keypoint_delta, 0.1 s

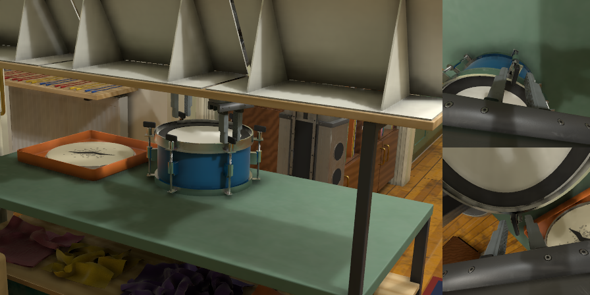R -104 408 1796, 0 100 0, -82 1 -57, 30. L 33 408 1534, 0 100 0, -77 0 -63, 30. Base. Camera 1386, 1 27 96, 100 -3 0

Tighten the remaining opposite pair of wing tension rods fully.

R501499502500500500500500500 L502500501499499501499499501
